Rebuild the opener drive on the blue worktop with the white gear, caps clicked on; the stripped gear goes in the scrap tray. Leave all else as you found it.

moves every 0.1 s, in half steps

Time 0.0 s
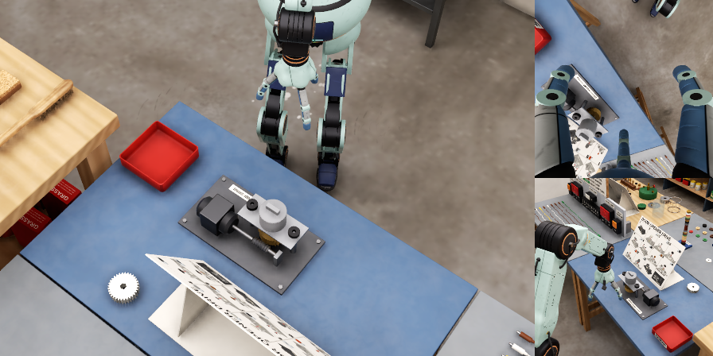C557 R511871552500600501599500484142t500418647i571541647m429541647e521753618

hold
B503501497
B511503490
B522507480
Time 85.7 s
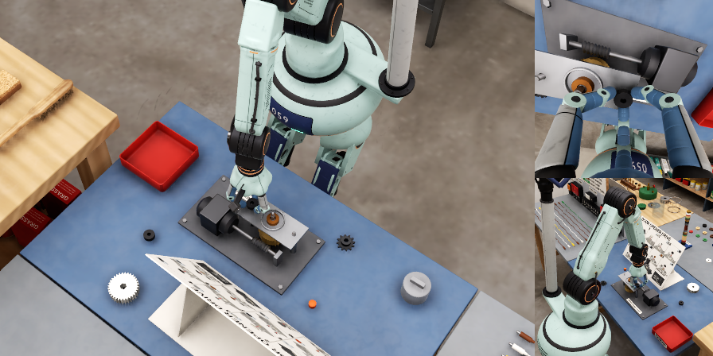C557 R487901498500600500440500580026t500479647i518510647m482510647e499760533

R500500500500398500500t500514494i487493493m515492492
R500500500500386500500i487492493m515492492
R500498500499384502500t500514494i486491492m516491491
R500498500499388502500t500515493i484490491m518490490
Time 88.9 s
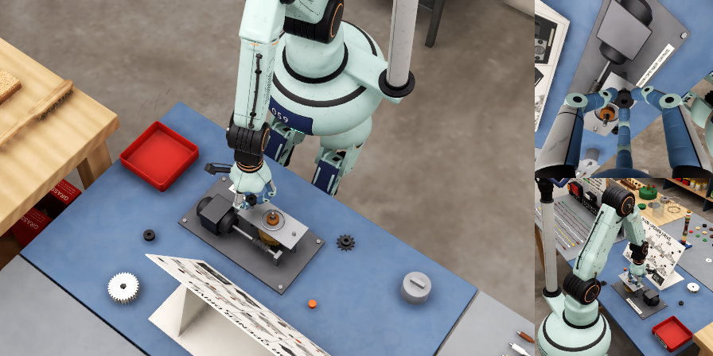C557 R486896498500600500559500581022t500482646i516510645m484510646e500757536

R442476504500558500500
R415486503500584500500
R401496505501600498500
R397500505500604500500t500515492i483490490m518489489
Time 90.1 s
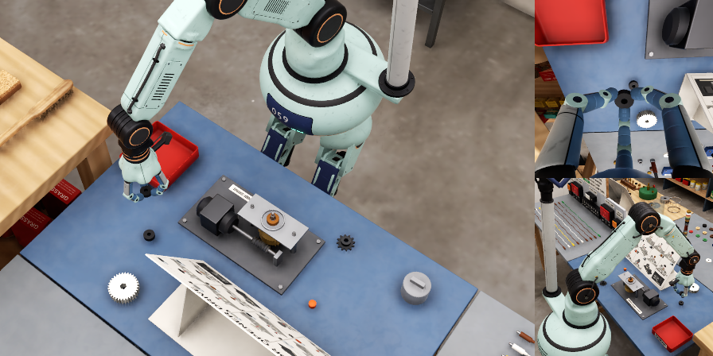C557 R422893502500600500525500403022t500482646i516510645m484510646e472769539

R401520505500602500500
R416542505499586502500
R442568504499560502500i482492491
R468586502499534502500
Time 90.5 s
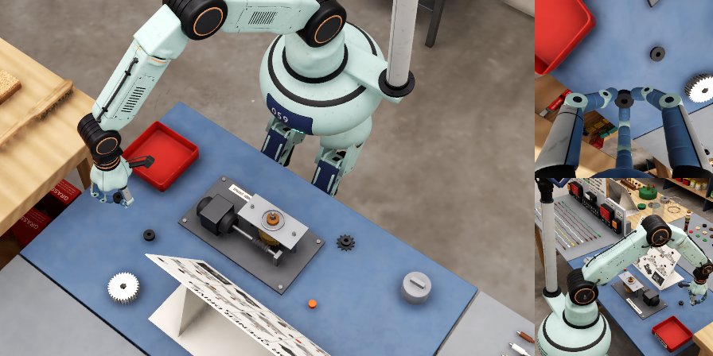C557 R406905503501600500470501405022t500482646i516510645m484510646e461782538

R489590501
R500582500499502502500
R503564499
R502546501
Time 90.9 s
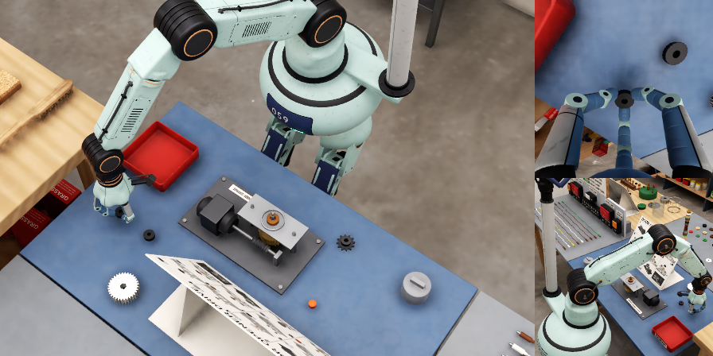C557 R406921503500600500467500405022t500482646i516511645m484510646e455793534

R500532500
R500520500
hold
R500502500
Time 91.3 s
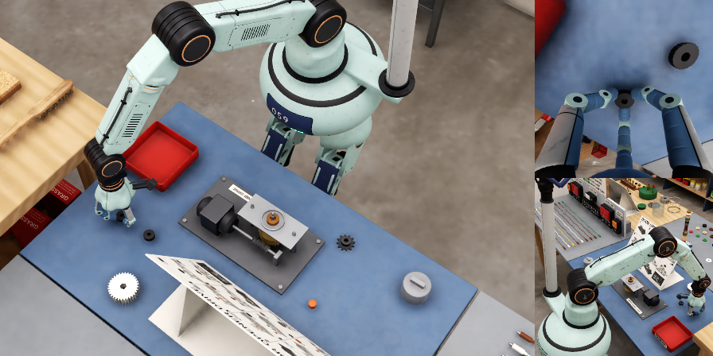C557 R406924503500600500468500405022t500482646i516511645m484510646e454796533

hold
hold
Rt500508497i491495496m509494496
Rt500499500i499500500m501500500
R500500500t500498500i502501500m498501500
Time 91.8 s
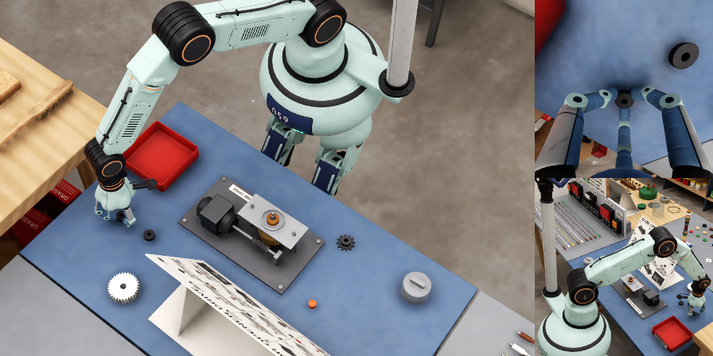C557 R406924503500600500468500405022t500482646i516511646m484511646e454796533

Rt500496500i503502500m497502500
R500500500t500493500i506503500m495503500
Rt500493500i507503500m494503500
Ri504502500m496502500
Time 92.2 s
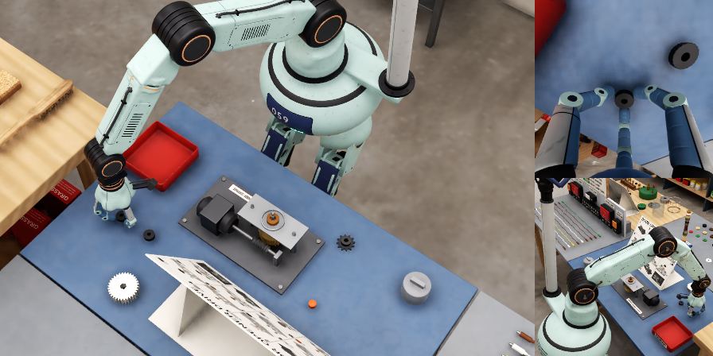C557 R406924503500600500468500405035t500475646i522513646m479513646e454796533

Ri502500500
Ri500500501
R500498500
R500488500
R500474500m499499500
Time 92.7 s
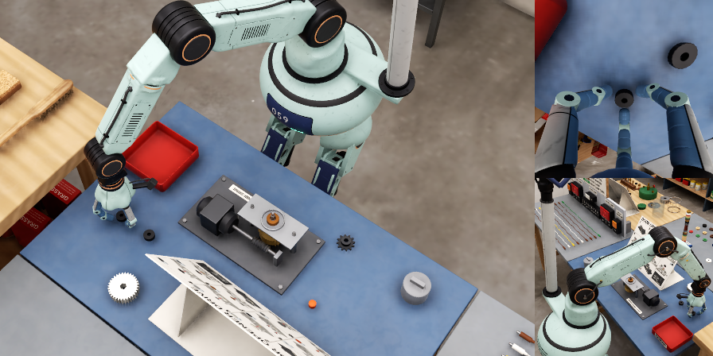C557 R406924503500600500468500405039t500473646i524514647m477514646e454795534

R500452500
R500428500
R504410499
R513404498501502498500
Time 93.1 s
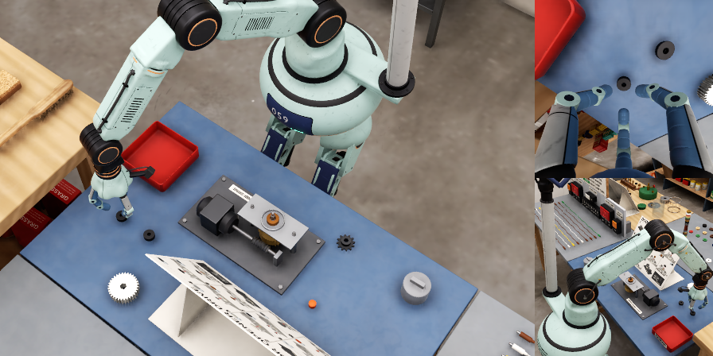C557 R406909503499600500468500405039t500472646i524514647m476513646e459786536

R532408494501504498500t500487501i511506500m489507501
R554418489500506500500t500476501i521512500m479513501
R577442486500508500500t500466500i531517500m470518500
R591468482501508498500t500473499i525514499m475514499
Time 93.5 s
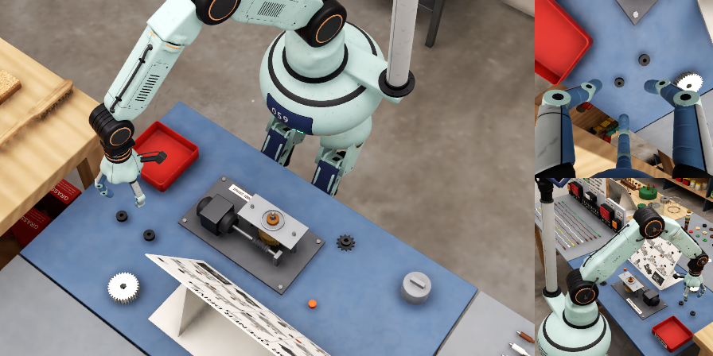C557 R417892501499600500463499407080t500451647i541524647m459524648e470771539

R600484479501510498500i516509499
R602494479501510498500m493504499
R606500479501510498500t500498500
R606500479501510498500
